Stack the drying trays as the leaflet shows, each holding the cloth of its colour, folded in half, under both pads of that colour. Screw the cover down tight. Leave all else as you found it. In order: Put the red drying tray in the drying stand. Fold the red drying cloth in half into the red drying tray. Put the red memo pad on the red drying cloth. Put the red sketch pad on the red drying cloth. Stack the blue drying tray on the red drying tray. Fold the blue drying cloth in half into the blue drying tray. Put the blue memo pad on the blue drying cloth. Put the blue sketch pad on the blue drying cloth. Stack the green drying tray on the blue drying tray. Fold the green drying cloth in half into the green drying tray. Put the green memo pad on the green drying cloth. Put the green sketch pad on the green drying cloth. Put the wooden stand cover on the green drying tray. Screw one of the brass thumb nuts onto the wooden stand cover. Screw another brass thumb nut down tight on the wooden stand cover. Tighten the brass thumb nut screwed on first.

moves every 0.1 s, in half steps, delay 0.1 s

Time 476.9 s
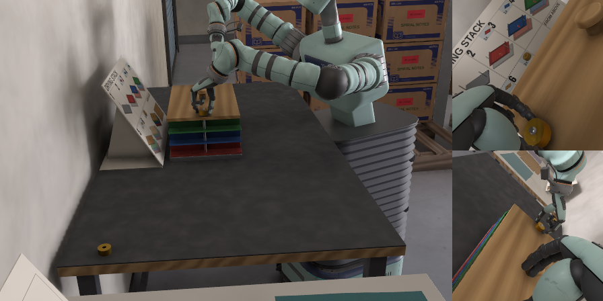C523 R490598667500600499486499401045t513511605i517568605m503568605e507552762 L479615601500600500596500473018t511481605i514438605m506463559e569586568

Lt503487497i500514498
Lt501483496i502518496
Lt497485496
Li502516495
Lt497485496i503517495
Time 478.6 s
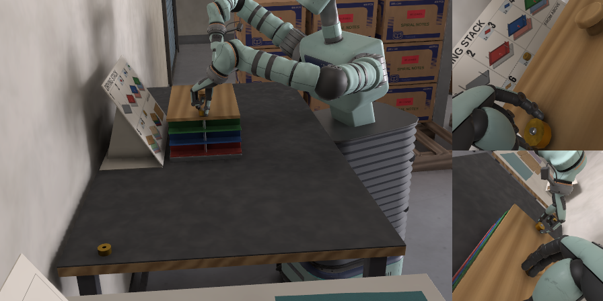C523 R490598667500600499486499401045t513511605i517568605m503568605e507552762 L479615601500600500596500473010t497476605i527443606m506463559e569586568

Lt515506500i486496500
Lt510499499i492502499
Lt505490498i498511498
Lt502483496i502517496
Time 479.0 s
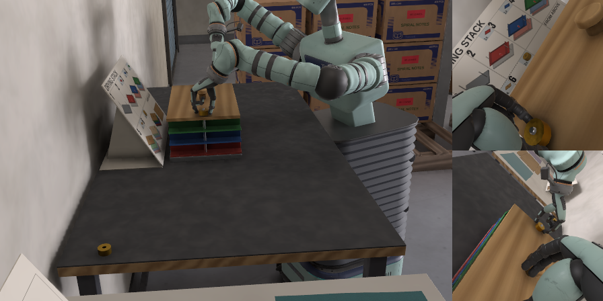C523 R490598667500600499486499401045t513511605i517568605m503568605e507552762 L479615601500600500596500473016t513480604i512439605m506463559e569586568

Lt497484496i502517496
hold
Lt497485496i503516496
Lt497484496i504517495
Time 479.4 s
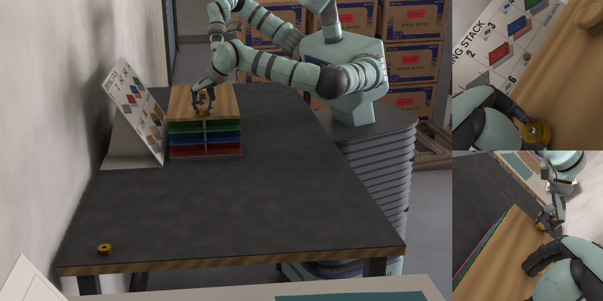C523 R490598667500600499486499401045t513511605i517568605m503568605e507552762 L479615601500600500596500473012t511477604i513442605m506463559e569586568

Lt497483496i504517495
Lt498482496i504518495
Lt499481496
Li501519495
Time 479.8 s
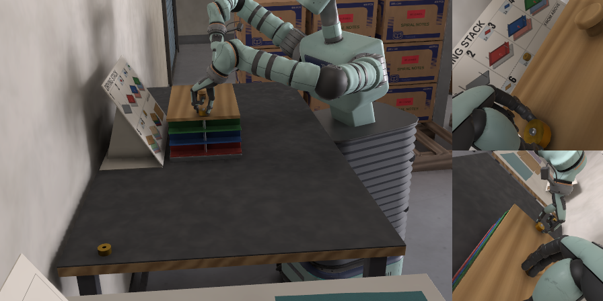C523 R490598667500600499486499401045t513511605i517568605m503568605e507552762 L479615601500600500596500473009t505475604i521443606m506463559e569586568

Lt502481497i498519495
Lt495497500i503505500
Lt494500500i503502499
Lt495502500i504501499
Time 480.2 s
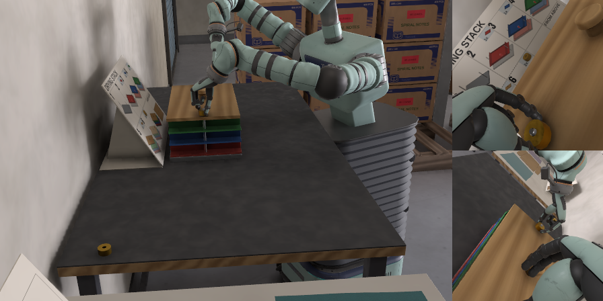C523 R490598667500600499486499401045t513511605i517568605m503568605e507552762 L479615601500600500596500473006t498472605i527445606m506463559e569586568

Lt499504500i501498499
Lt505507500i494495500
Lt512508500i487493500
Lt516507500i485495500
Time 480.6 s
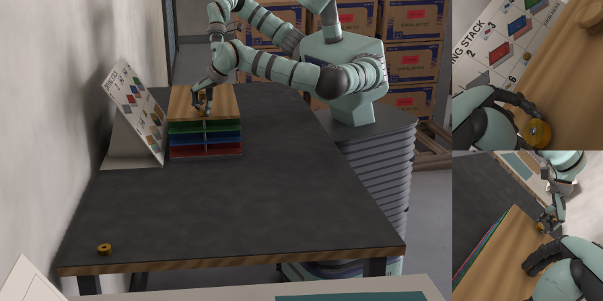C523 R490598667500600499486499401045t513511605i517568605m503568605e507552762 L479615601500600500596500473014t502478605i522440606m506463559e569586568

Lt512502499i490499500
Lt506494498i496507499
Lt502486496i500515497
Lt501483496i502518496
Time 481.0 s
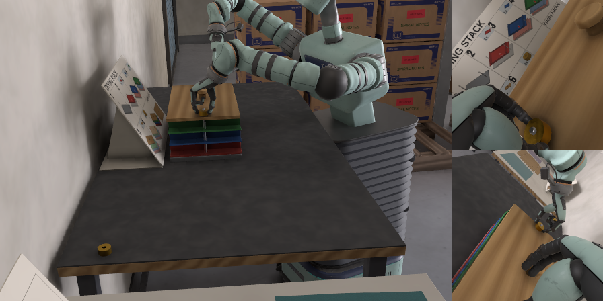C523 R490598667500600499486499401045t513511605i517568605m503568605e507552762 L479615601500600500596500473013t513478604i512441605m506463559e569586568

Lt498485497
Lt497485496
Lt497484496i504517495
Lt497483496
Lt498482496i505518495
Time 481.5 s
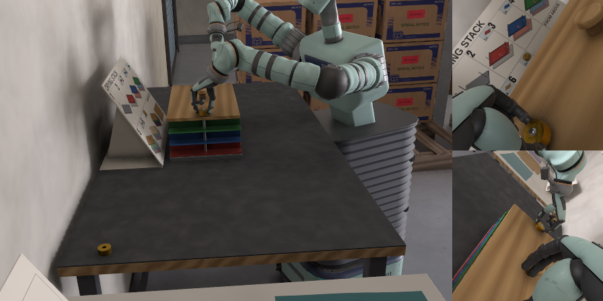C523 R490598667500600499486499401045t513511605i517568605m503568605e507552762 L479615601500600500596500473012t509477604i515442606m506463559e569586568

Lt498482496
Lt500481496i502519494
Li499519494
Lt503482497i497519494
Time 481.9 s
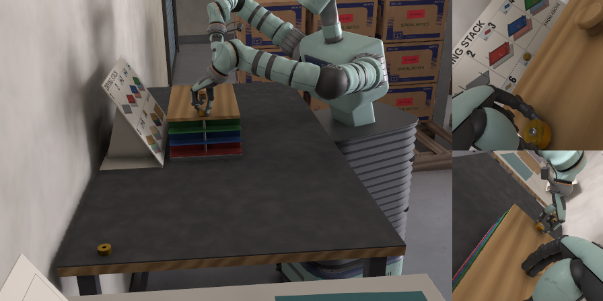C523 R490598667500600499486499401045t513511605i517568605m503568605e507552762 L479615601500600500596500473006t502472604i525445606m506463559e569586568

Lt495499500i502503499
Lt494502500i503500500
Lt496504500i502499500
Lt502507500i497496500
